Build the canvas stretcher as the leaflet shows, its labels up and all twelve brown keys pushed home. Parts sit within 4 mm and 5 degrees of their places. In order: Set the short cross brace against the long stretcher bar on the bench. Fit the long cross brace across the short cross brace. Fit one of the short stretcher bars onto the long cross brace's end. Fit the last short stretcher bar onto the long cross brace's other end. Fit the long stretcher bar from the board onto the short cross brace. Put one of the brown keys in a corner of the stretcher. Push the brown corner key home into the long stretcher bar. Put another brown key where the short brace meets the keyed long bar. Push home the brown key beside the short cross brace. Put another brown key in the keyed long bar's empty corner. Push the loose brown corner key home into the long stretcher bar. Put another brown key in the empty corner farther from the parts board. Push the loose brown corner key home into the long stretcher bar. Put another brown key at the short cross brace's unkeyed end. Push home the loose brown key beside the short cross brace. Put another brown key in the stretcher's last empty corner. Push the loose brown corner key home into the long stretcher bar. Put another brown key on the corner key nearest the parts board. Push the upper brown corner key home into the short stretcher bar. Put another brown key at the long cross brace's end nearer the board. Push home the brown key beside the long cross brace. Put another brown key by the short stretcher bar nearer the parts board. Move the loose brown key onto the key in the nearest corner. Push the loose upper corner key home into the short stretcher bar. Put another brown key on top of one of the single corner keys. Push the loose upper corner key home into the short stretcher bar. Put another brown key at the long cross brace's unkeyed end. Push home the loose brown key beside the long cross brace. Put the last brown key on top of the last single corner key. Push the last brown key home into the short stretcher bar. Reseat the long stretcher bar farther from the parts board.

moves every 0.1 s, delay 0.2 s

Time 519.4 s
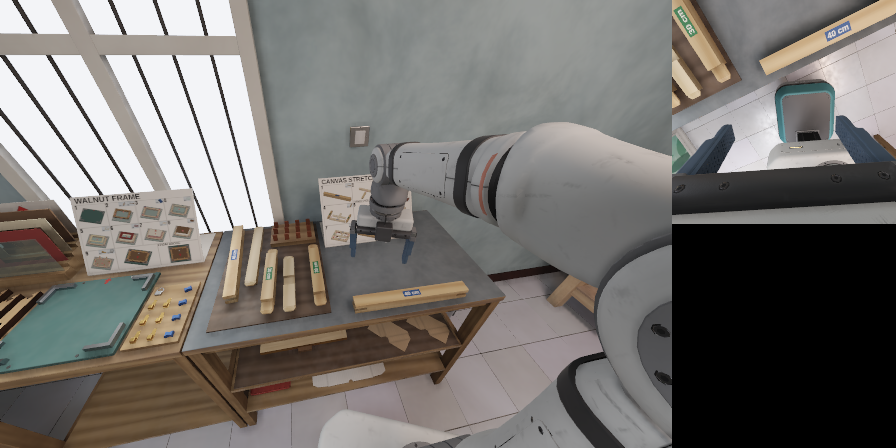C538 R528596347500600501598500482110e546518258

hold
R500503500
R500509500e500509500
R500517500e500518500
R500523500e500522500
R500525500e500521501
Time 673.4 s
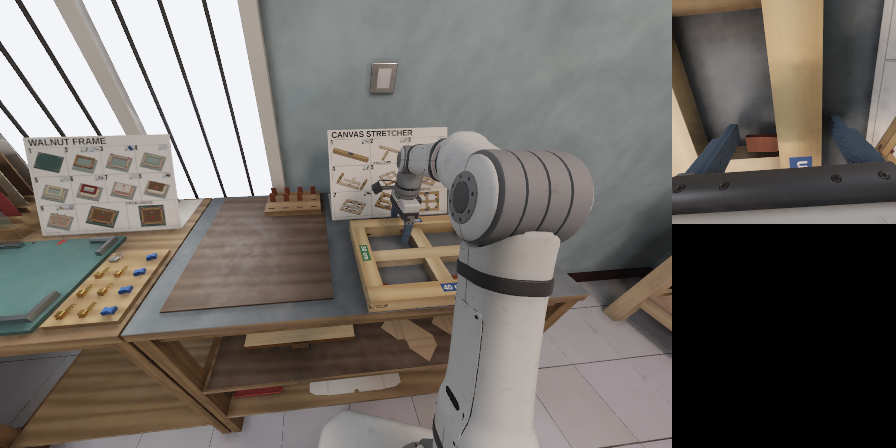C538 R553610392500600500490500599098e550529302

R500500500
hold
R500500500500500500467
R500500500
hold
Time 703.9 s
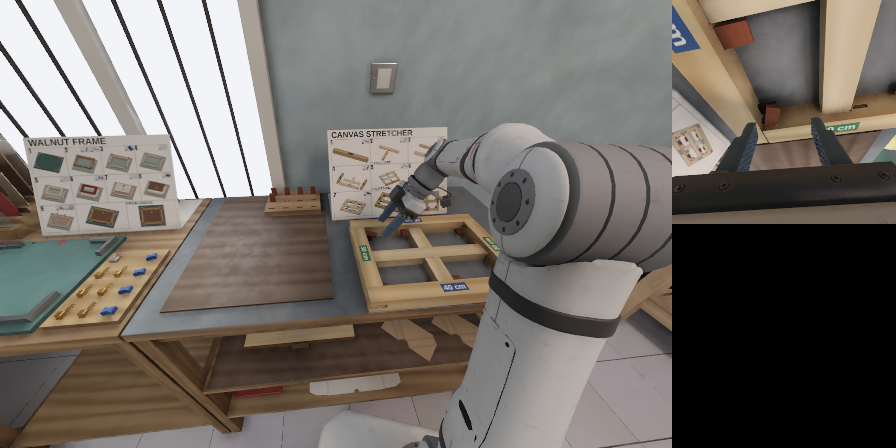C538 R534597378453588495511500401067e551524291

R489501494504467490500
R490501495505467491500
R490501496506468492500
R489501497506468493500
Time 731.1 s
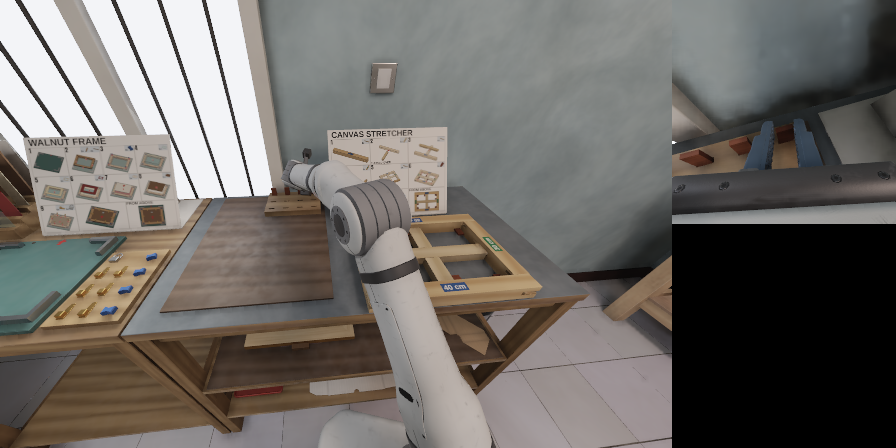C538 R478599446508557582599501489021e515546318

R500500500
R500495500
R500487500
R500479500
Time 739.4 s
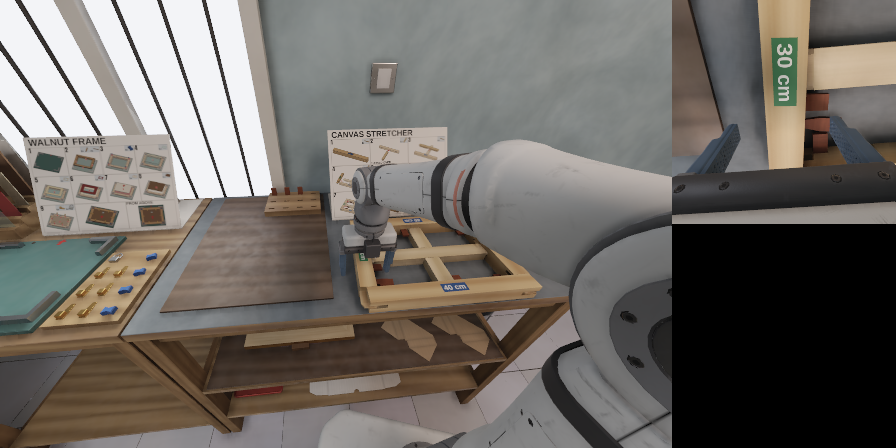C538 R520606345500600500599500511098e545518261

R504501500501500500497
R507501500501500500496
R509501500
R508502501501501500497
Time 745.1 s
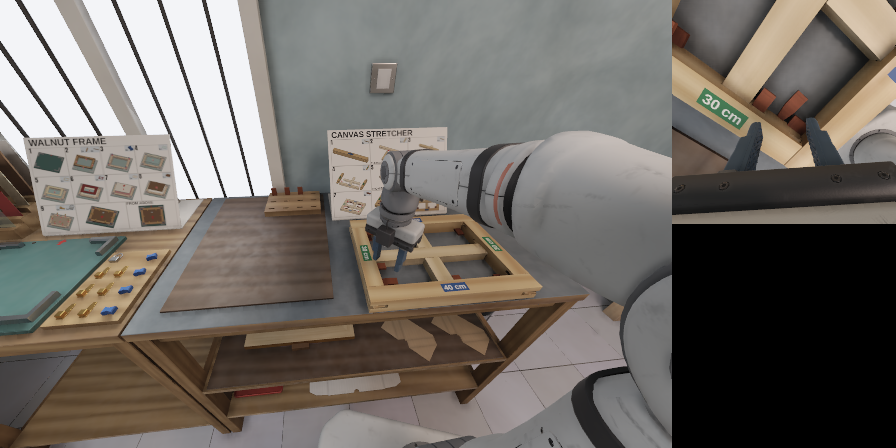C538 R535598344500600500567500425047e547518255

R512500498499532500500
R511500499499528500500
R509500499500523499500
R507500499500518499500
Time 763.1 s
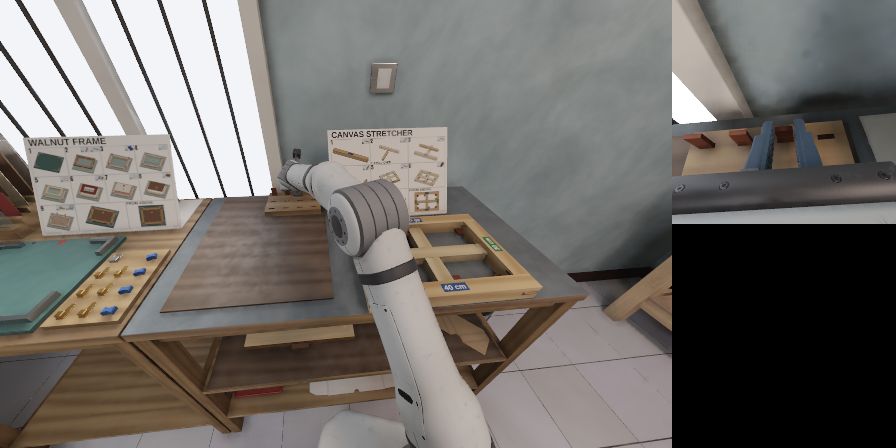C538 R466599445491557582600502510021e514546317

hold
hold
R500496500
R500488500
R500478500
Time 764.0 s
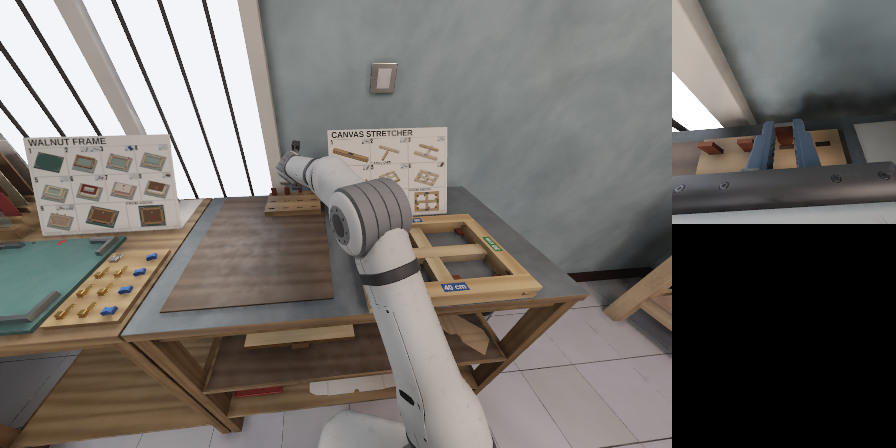C538 R466589444490558581599502511019e516544315

R512499457488484498500
R514505450485482497500
R516507446484480495500
R519507446484479493500
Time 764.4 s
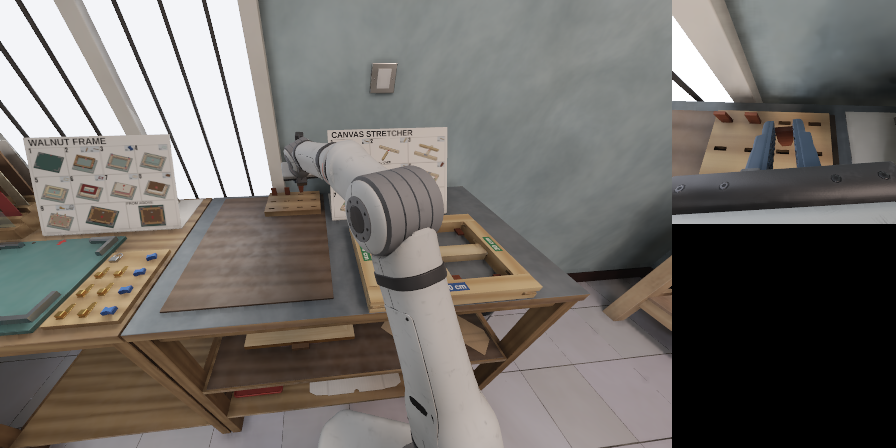C538 R470587430478569569596502529019e524534305

R525506448484478491500
R534506455484478490500
R544506465484477489500
R552505476485478488500
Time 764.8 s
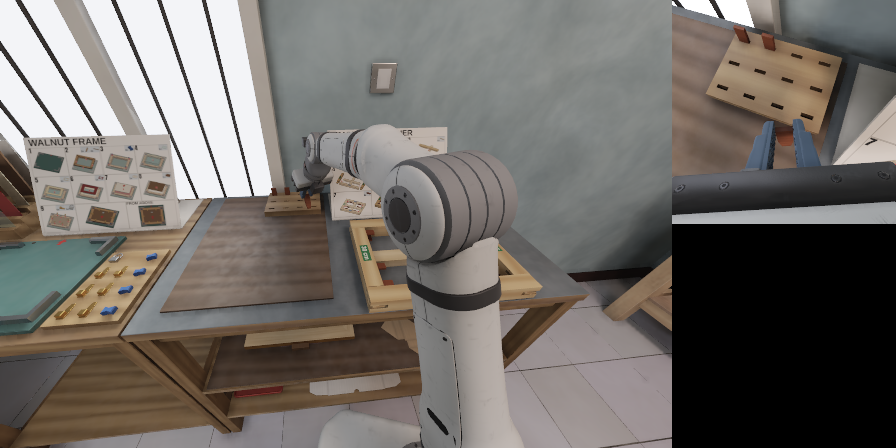C538 R480590407469585543582501557019e532527296

R556504483487479487500
R558503486489479486500
R559503488490479485500
R559503488491480484500
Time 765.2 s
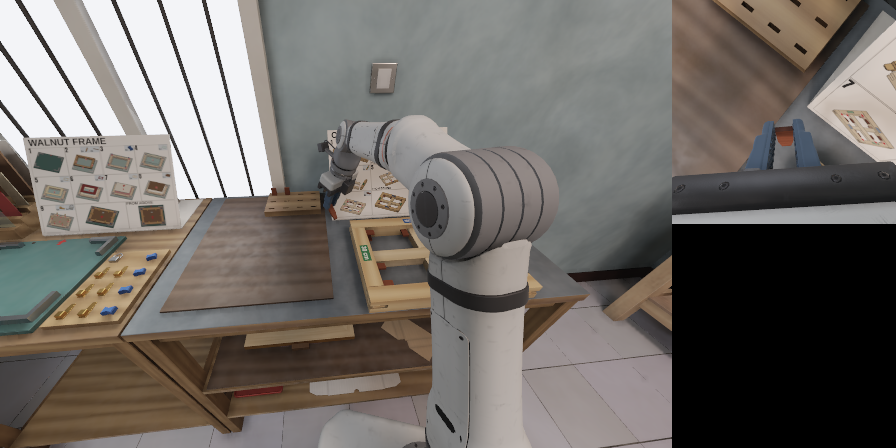C538 R502592398476596517560501580019e538528298

R560503489492480484500
R560502489494480483500
R561502490495480482500
R560501490496480482500
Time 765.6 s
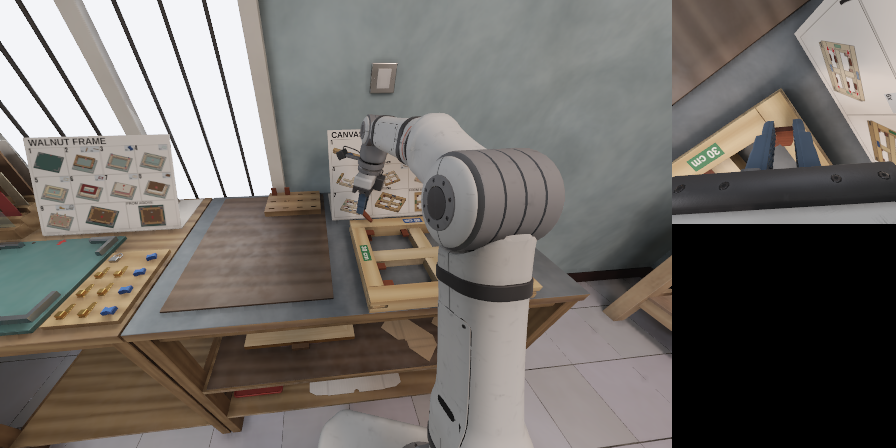C538 R527593393496600501532501595019e542528300

R561501492498479482500
R561501492499479482500
R561500492500480482500
R560500493502480482500
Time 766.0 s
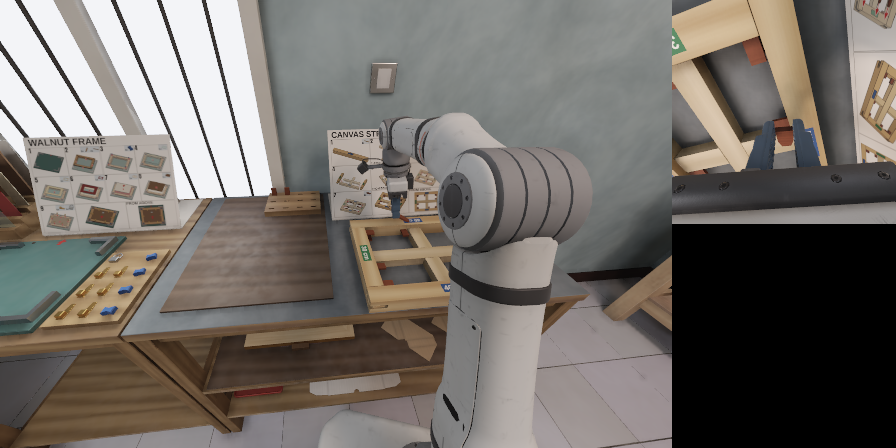C538 R556593389524597500498500600019e546526296

R559500494503480483500
R554499495504481484500
R547500496505483486500
R536507497504487489500
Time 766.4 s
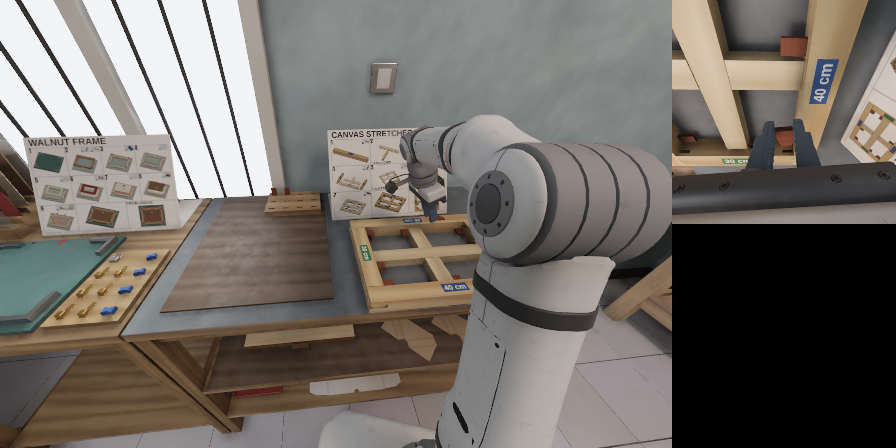C538 R580594386544589514469500595019e549523287

R523519499503492493500
R512526500502496496500
R505525499
R501518499
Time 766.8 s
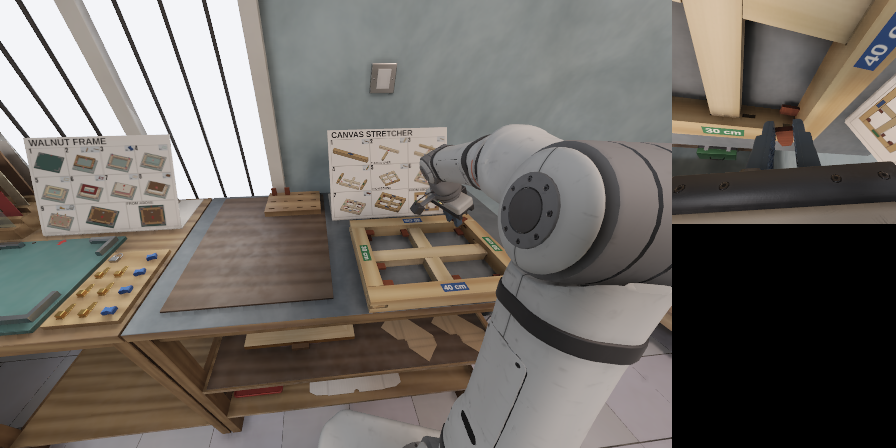C538 R591599386551583524457500590019e551522284

R500509500
hold
hold
R501502504
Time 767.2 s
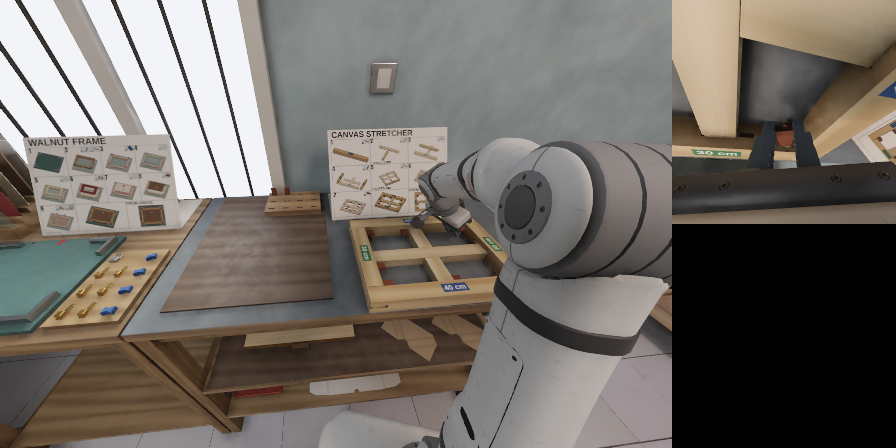C538 R592605385551582525456500590019e551522286

R503503507501499500500
R504502506
R503500502
R503500502
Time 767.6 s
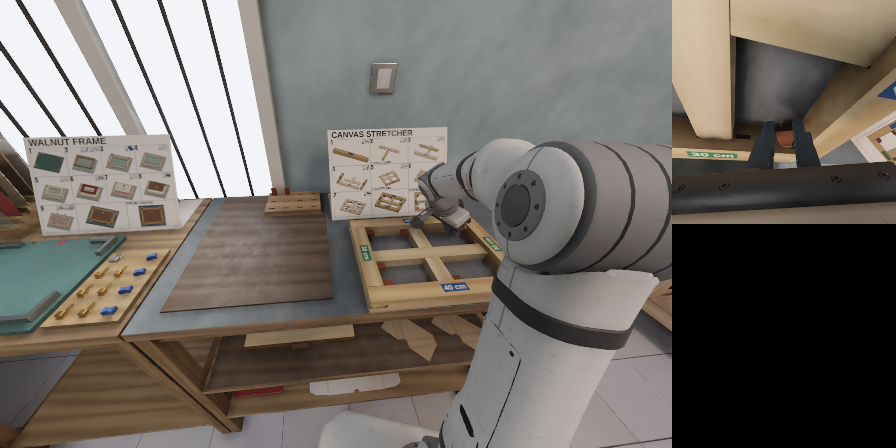C538 R593606387551582526456499590019e551523287

R503500502
R504500502
R505500502
R506500502
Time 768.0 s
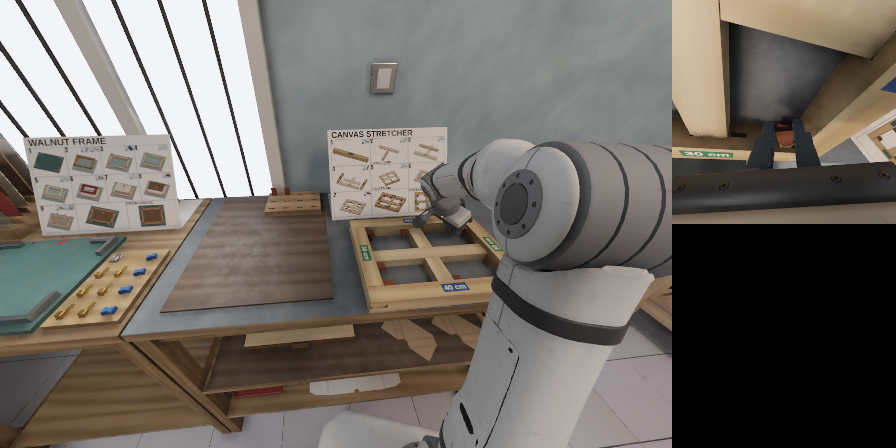C538 R594606388551582526456499590019e552523288

R506500502
hold
hold
R500499500
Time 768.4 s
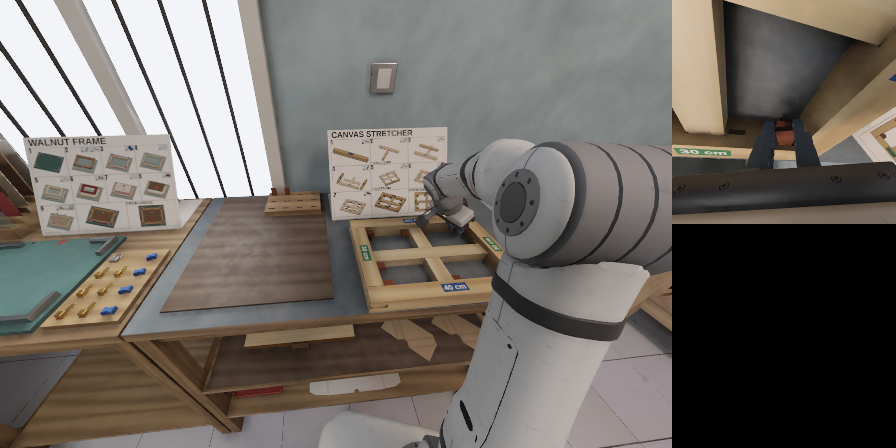C538 R596607389551582526456499590019e553524289

hold
hold
hold
R500500500500500500503
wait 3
R498496499
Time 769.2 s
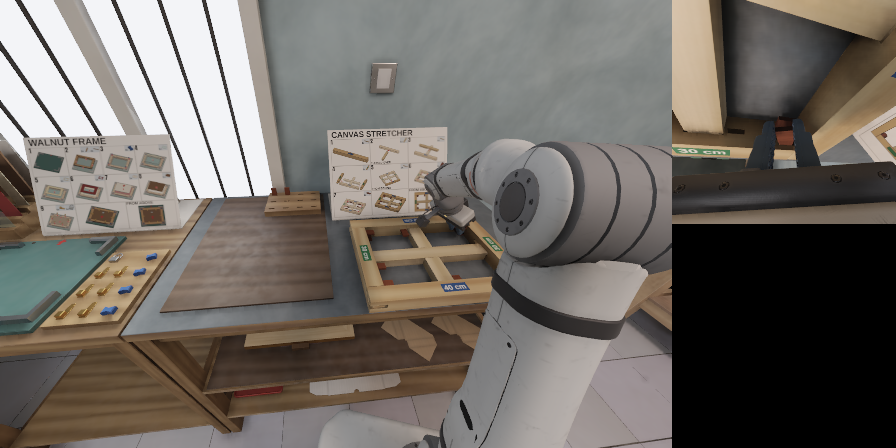C538 R596606389551582526456499590022e553524289

R493489497
R491484495
R491485495
R494490497
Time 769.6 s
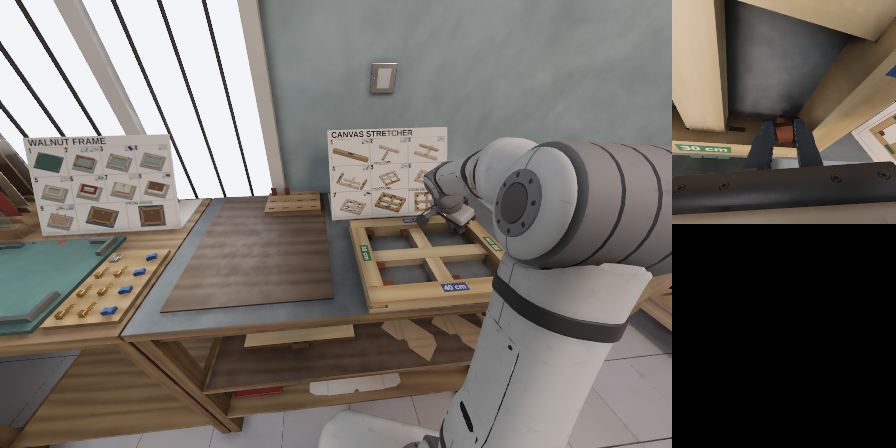C538 R594603388551582526456499590022e552523286

R496495499
hold
hold
hold
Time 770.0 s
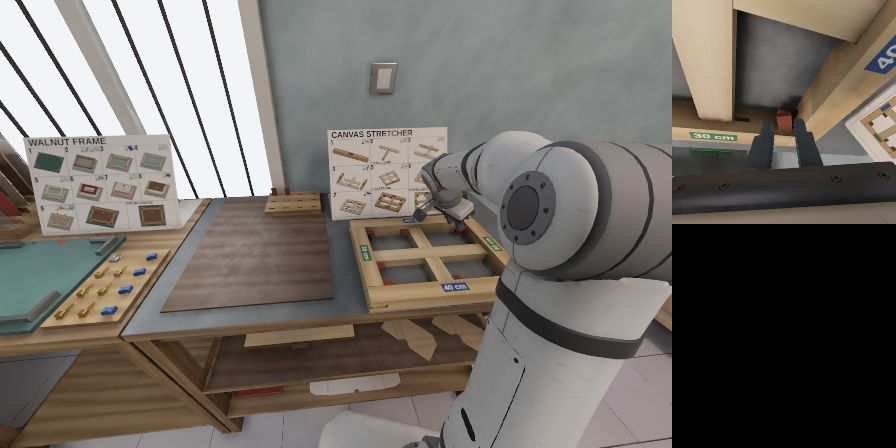C538 R592600387551582526456499590022e551522285

R499494498500503501540
R498489496499506502540
R502491496499511503540
R506497497498517505540
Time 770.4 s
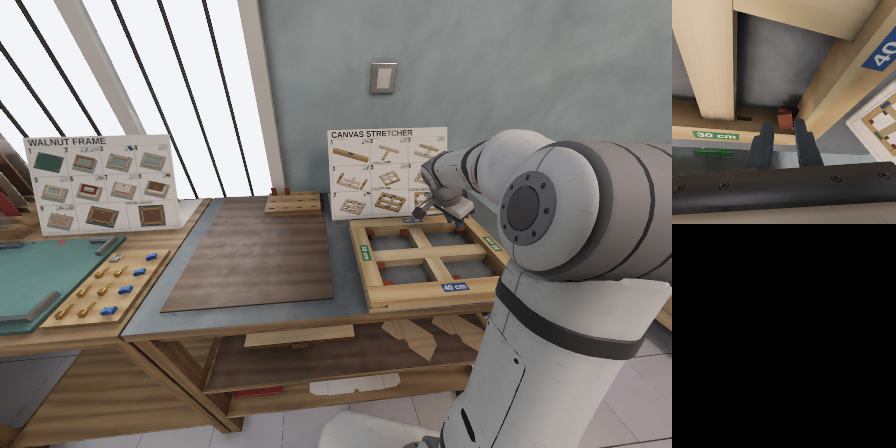C538 R592597386551583524460499591031e551522285

R510501497498522507540
R510501496498526508540
R511501495499530509540
R512501496500532510500
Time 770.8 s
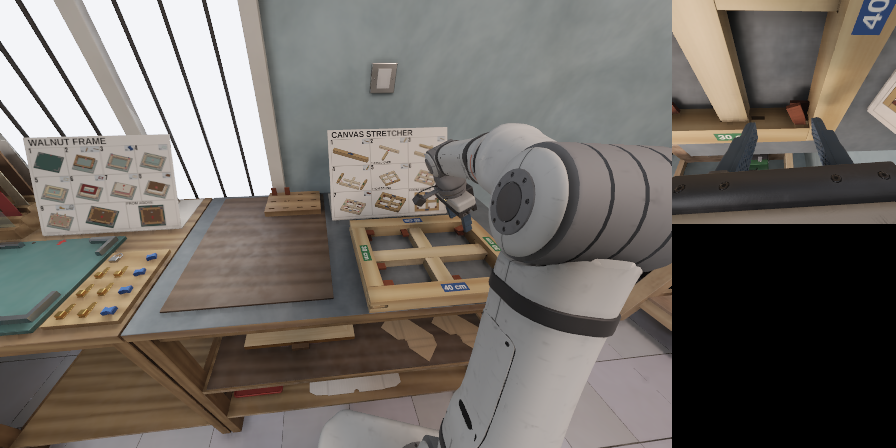C538 R596597384546589503496499600072e553525292

R512501497502533510500
R511501497503533510500
R511501497504532509500
R511501498505532509500
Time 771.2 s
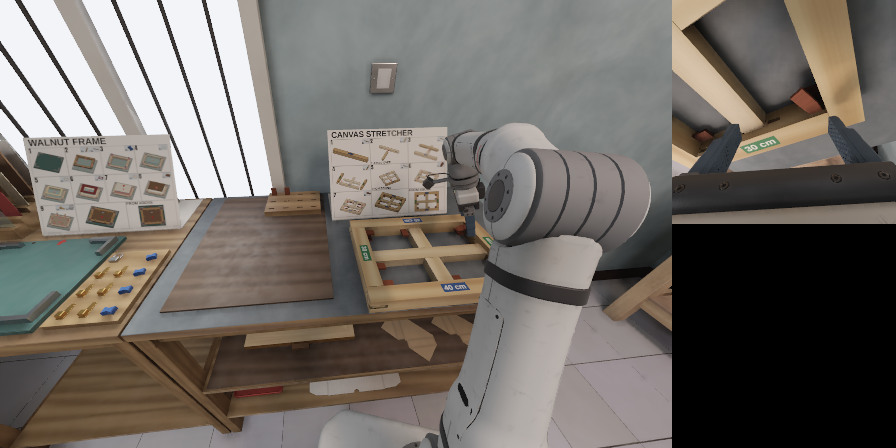C538 R600597383531594488539499592098e559530301

R511500499506533508500
R511500500507533507500
R511500500508532506500
R511501501508531505500
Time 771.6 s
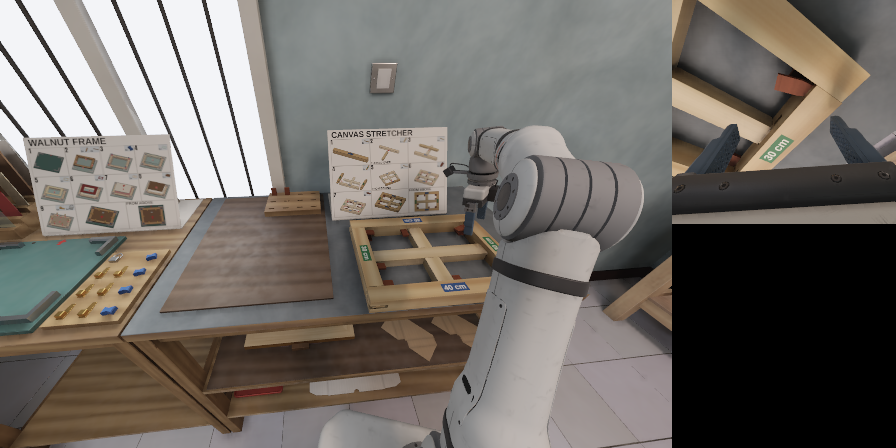C538 R605598383512598486578499562098e566532304

R511500501508528504500
R510501501508525503500
R508504501506520501500
R506510501504515501500
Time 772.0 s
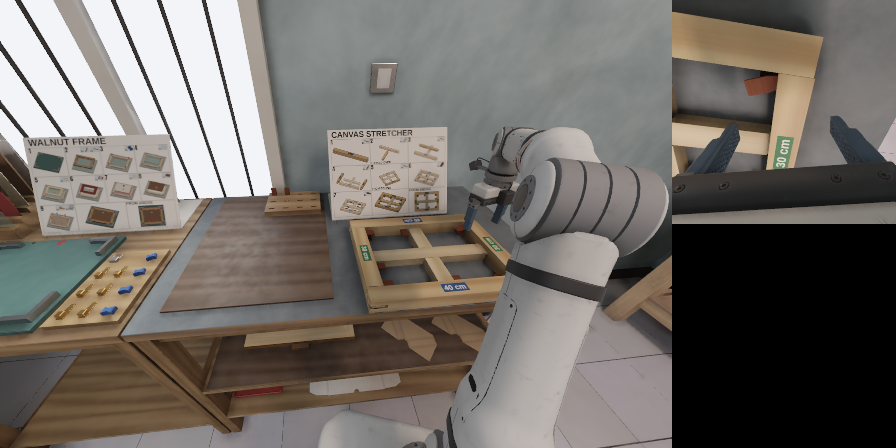C538 R610598383501600496597500523098e570532302

R503517501503508500500
R501519499
R500512499
R500504500
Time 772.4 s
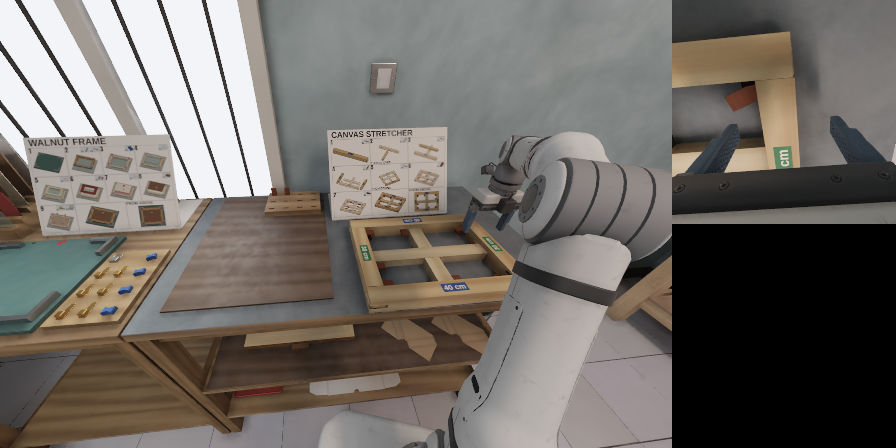C538 R611604384500600500600500509098e571532301

hold
hold
R499504502
R498507505
R498506507
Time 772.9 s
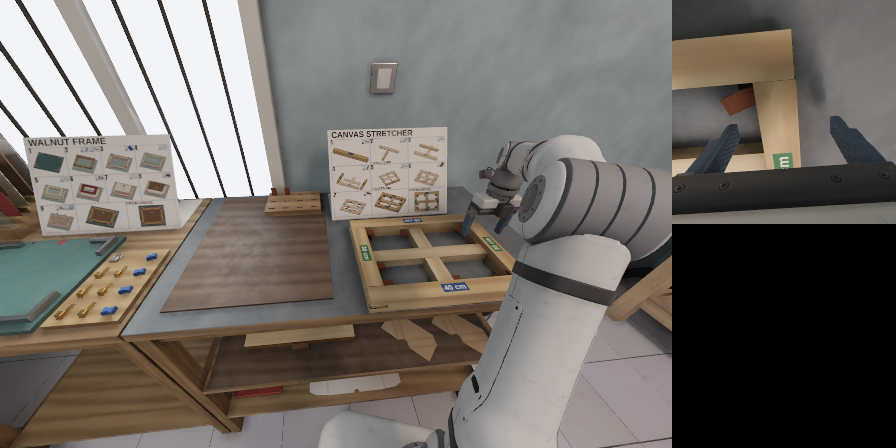C538 R611606384500600500600500510098e571532302

R498503507
R497501506
R497500506
R498500507
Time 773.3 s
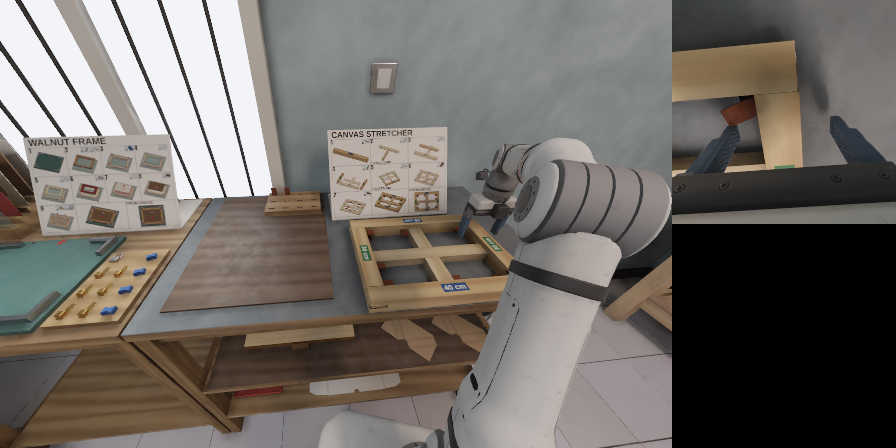C538 R610608387500600500600500510098e571534304

R498500506
R498500504
R497499501
R493499499
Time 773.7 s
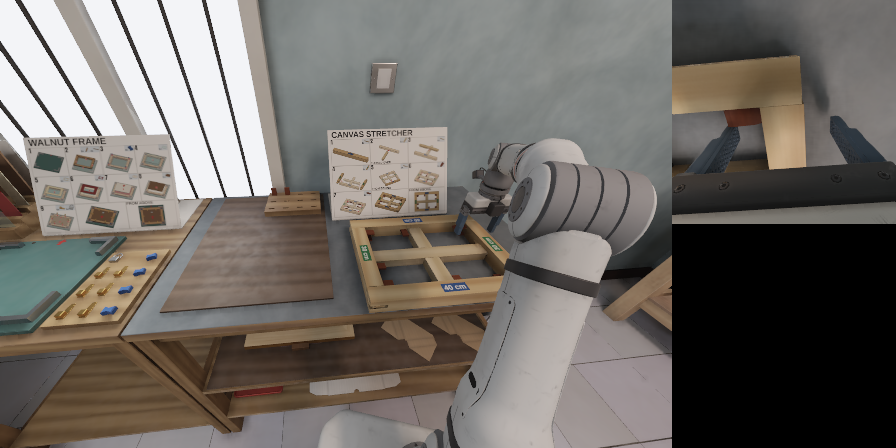C538 R609608389500600500600500510098e571535306

R489499498
R491500502
R496500507
R499500510
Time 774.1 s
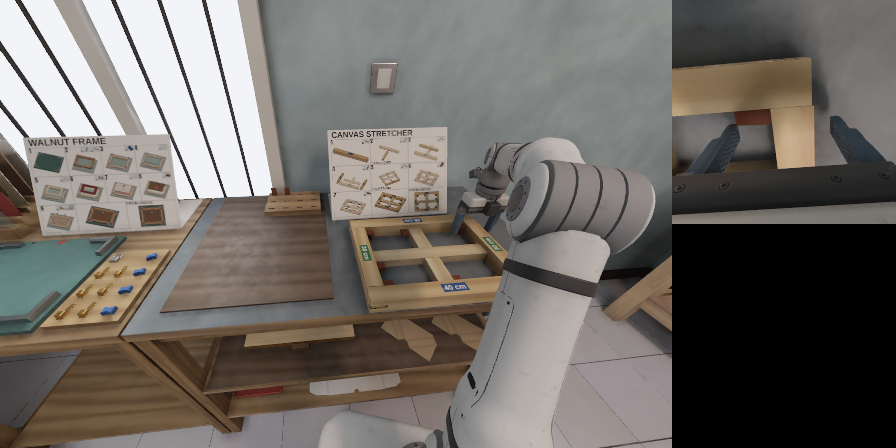C538 R606608389500600500600500510098e569534305

R500500509
R501500506
hold
hold
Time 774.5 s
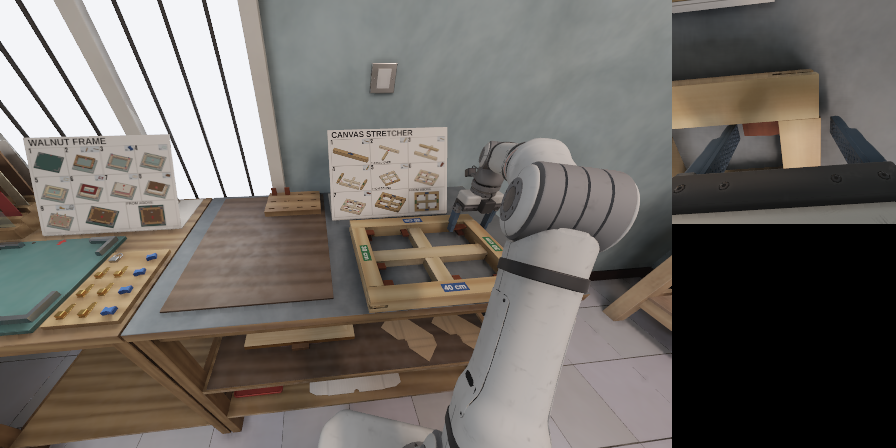C538 R606608393500600500600500510098e570536308

hold
R500500500500500500466
hold
hold
hold
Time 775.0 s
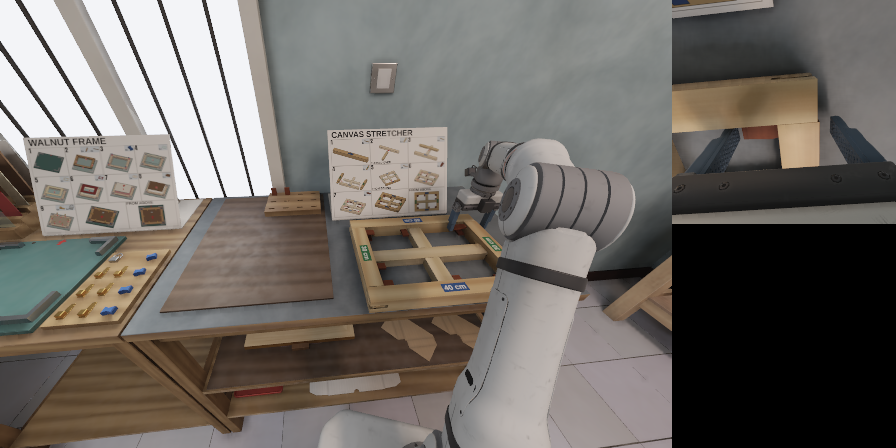C538 R606608393500600500600500510090e570536308

hold
hold
hold
hold
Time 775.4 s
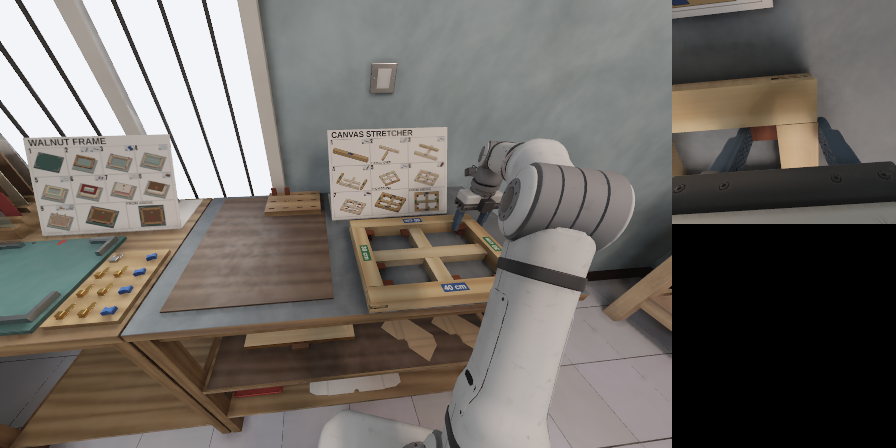C538 R606608393500600500600500510067e570536308

hold
hold
R500500499500500500508
hold
hold
R500500500
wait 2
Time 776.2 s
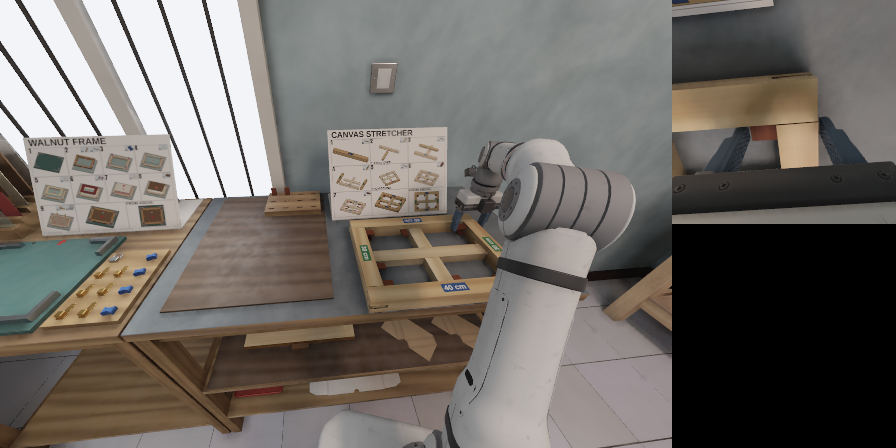C538 R606608393500600500600500510075e570536308

R500492500
R499479500
R489473501502500500500
R472478503505500501500
R457487505507500501500
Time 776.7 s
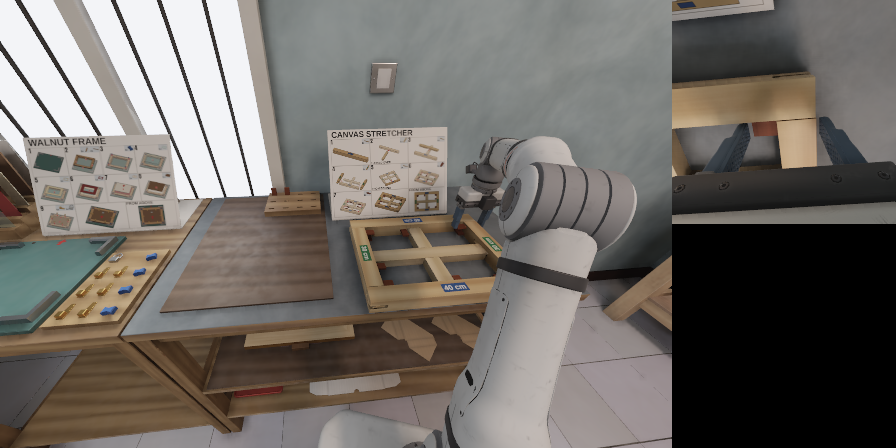C538 R605602393500600501600500510075e569535307

R450494506508500501500
R446497506509500501500
R445498505509500501500
R446498506509500501500
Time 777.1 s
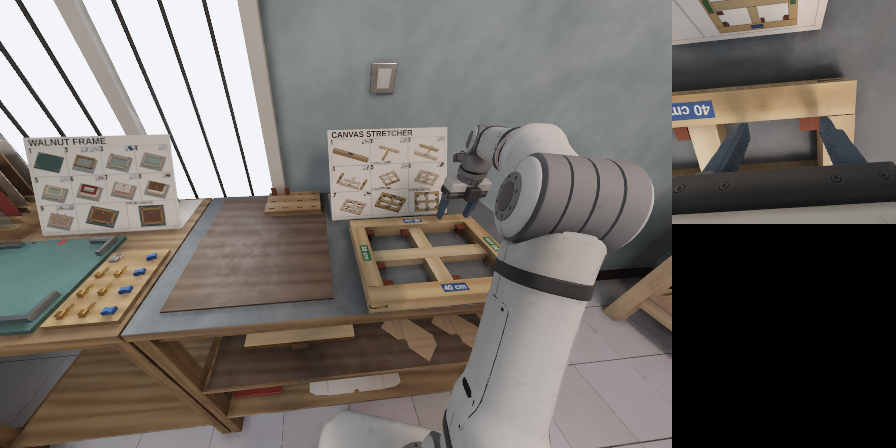C538 R586598395499599511600500510075e559528299

R446498506509500501500
R446498506510500501500
R446498506510500501500
R446498506509500501500
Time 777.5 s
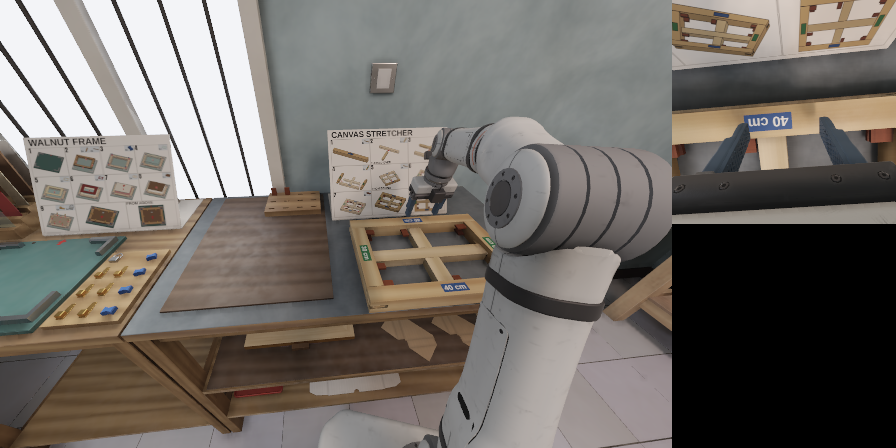C538 R559597398498596527600500510075e551524291

R446498506509499501500
R446498506509499501500
R446498506509500501500
R446498506509500501500
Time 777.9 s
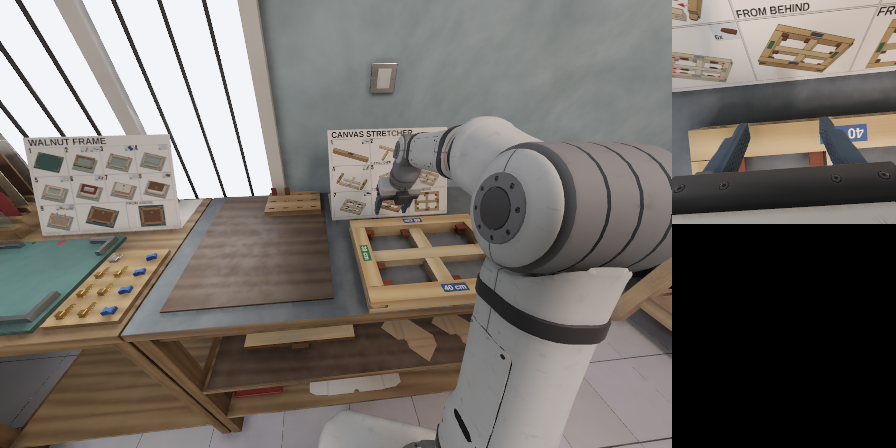C538 R538596400497592539599499510075e545523286

R446497505510500501500
R446498505510500501500
R445498506509499502500
R446498508509499502500
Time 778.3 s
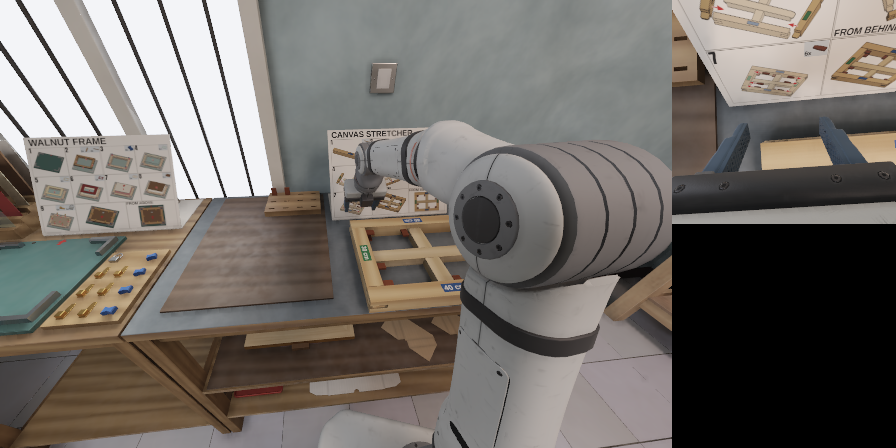C538 R515595402496586551600499509075e539522285

R447497509509500501500
R448496513510500501500
R449496520510500501500
R452496526510500501500
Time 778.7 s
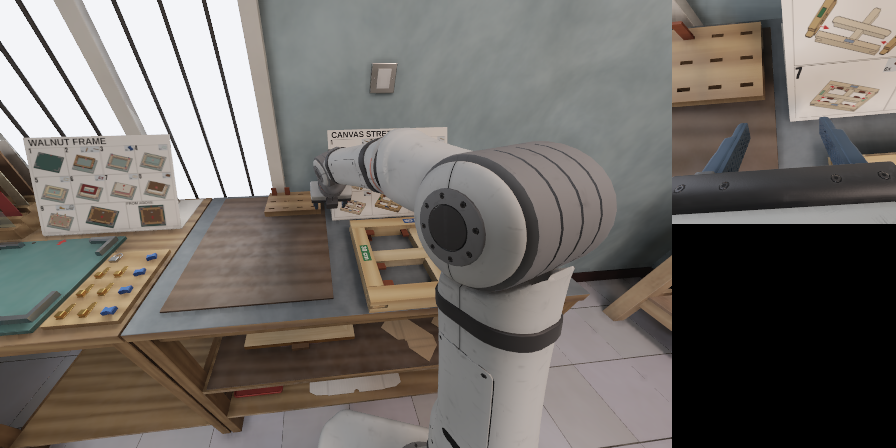C538 R491594405494578562600500510075e531524288

R455496532510500501500
R459496536510499501500
R462495539510499501500
R466496539509500501500
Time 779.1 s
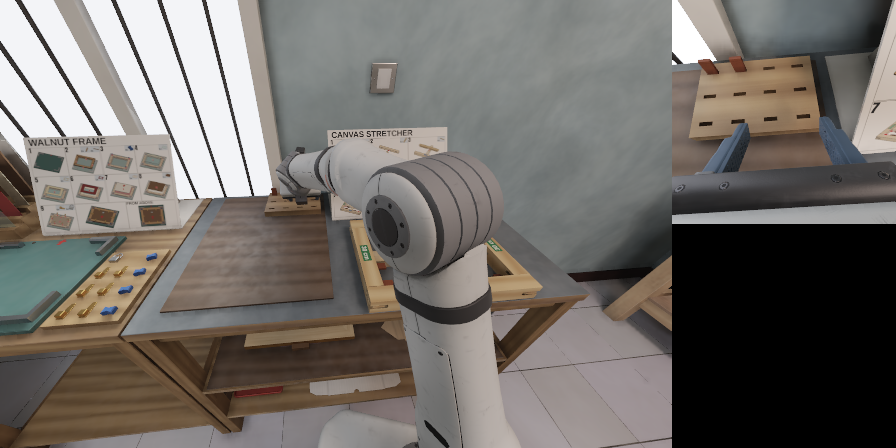C538 R470592417493568573600500510075e520532299

R471499537507500501500
R480505530505500501500
R491512522
R498512514
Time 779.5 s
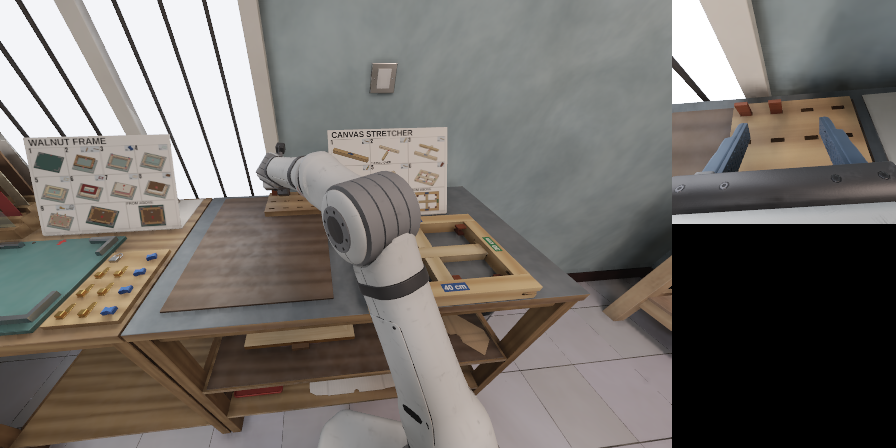C538 R455591433492559580599500510075e511542311

R501506507501500500500
hold
hold
R500500500
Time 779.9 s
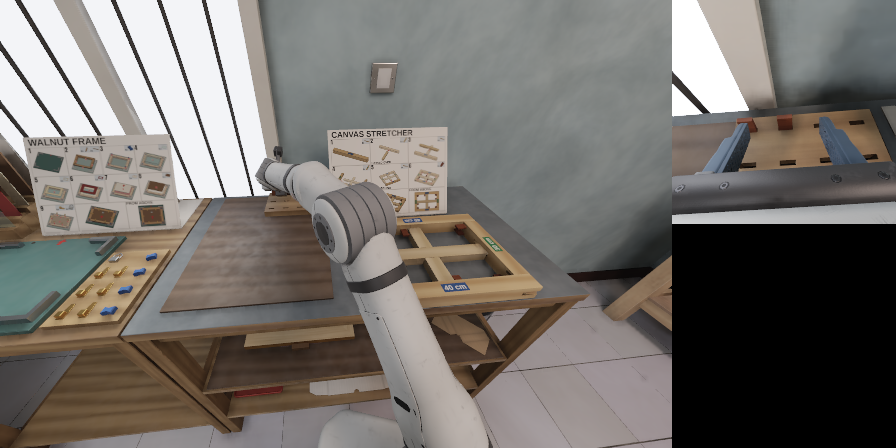C538 R454595438492557582600500510075e509545314

R500502503500500500460
R499505508500500500460
R499508512500500501460
R499509513
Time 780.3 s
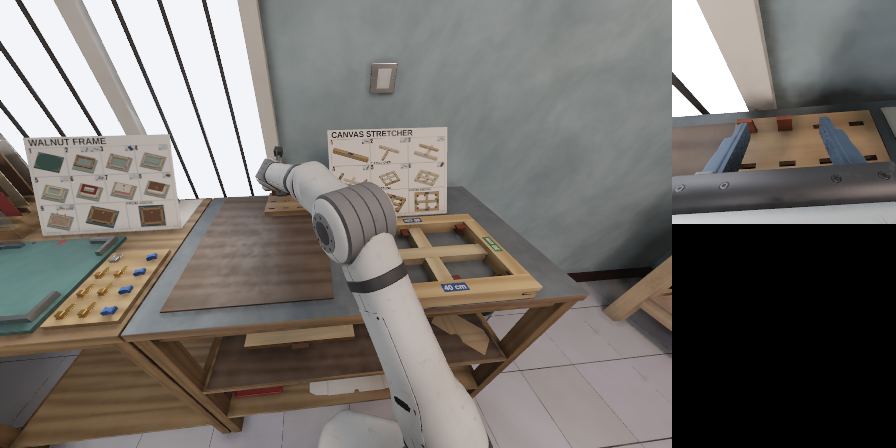C538 R454596440492557582600500510074e509547315

R499506510500499501463
hold
hold
hold
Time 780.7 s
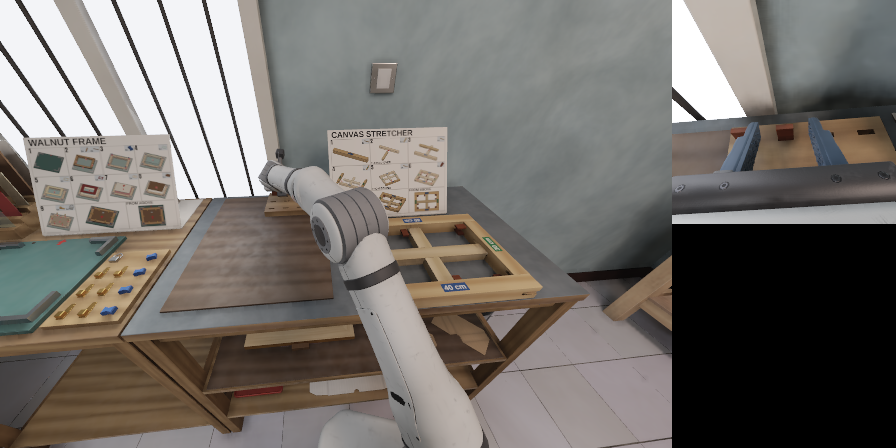C538 R453599444490557581599502511043e508550319

hold
hold
R500500500
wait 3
R500500500500500500497
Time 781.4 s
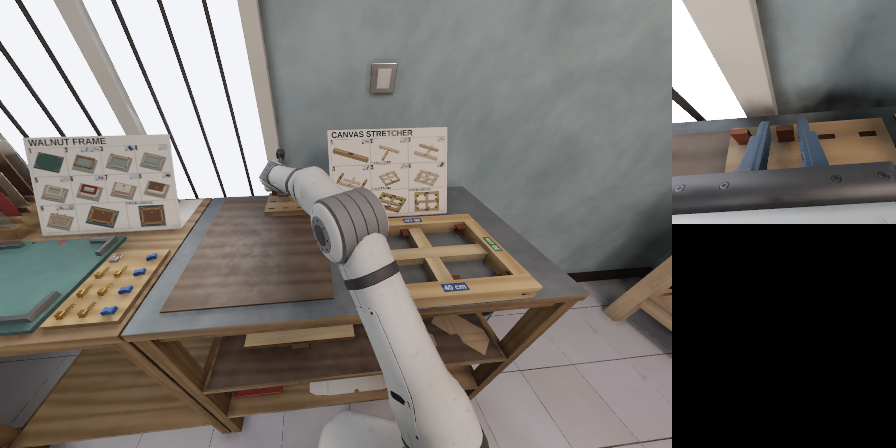C538 R453599444490557581599502511028e508550319

hold
hold
R501499500500500500497
hold
R500500500500500500497
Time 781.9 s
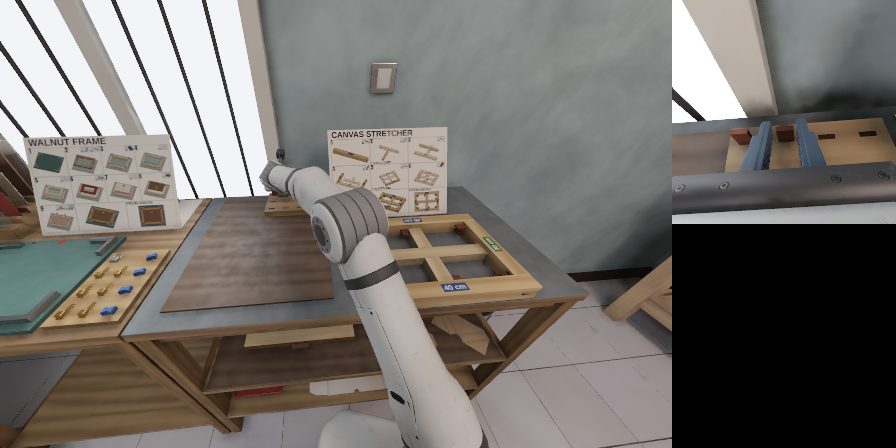C538 R453599444490557581599502511022e508550319

hold
R500500499500500500497
hold
hold
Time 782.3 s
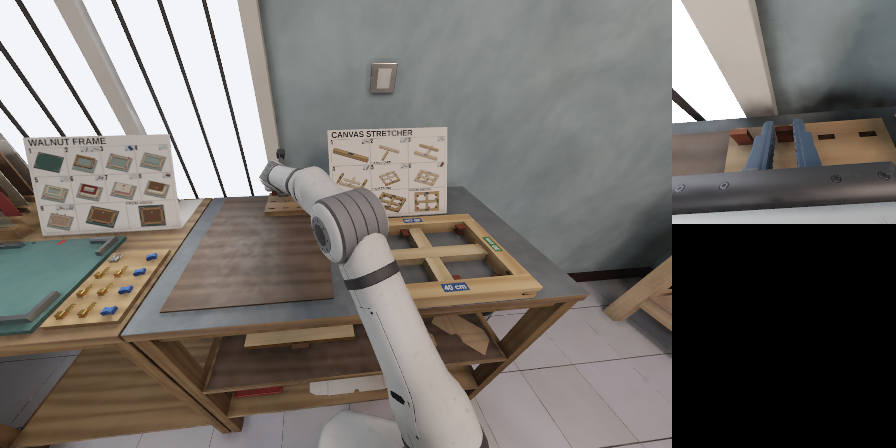C538 R453599444490557581599502511019e508550319

R500495500500500500496
R500486500500500500509
R500478500
R500473500
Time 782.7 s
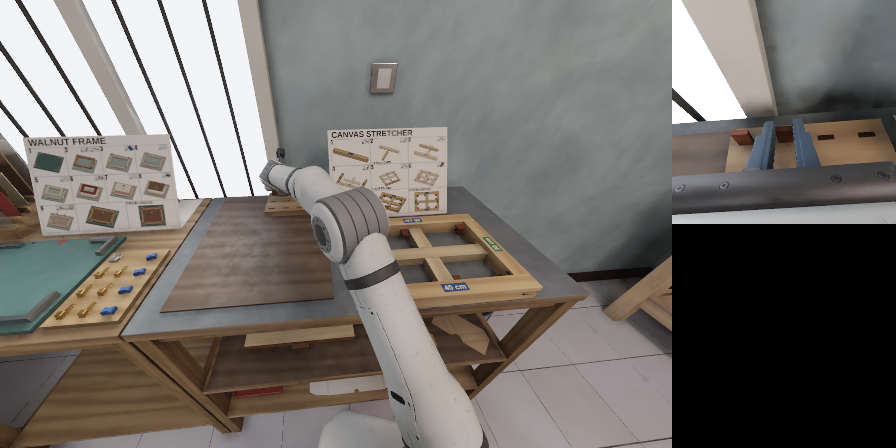C538 R453595444490557581599502511018e508550318

R504475493498498500500
R512483480494495499500
R521493466489492498500
R526501457485489497500
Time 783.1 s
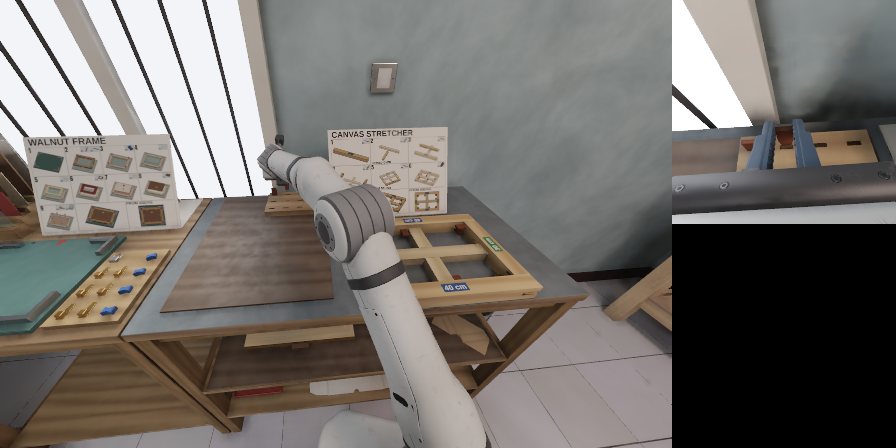C538 R457587438487562577599501516019e512545315

R530505452484488497500
R531507450484487496500
R534507451483487495500
R537506454483487493500
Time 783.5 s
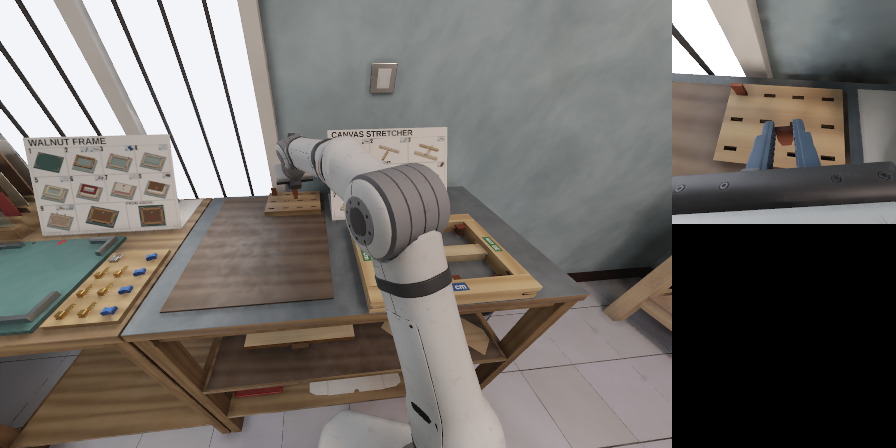C538 R468588420479576561595501531019e523533303

R542505460483486492500
R548505467483486492500
R553505475484487492500
R556504481485487491500
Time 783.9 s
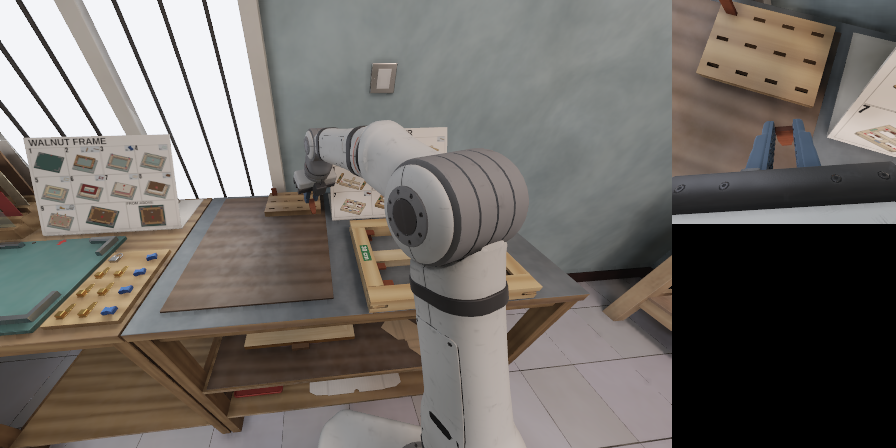C538 R487591403479591536587501549019e532527296

R557503485485487490500
R558504487486487489500
R559503488487487488500
R560502488488487487500
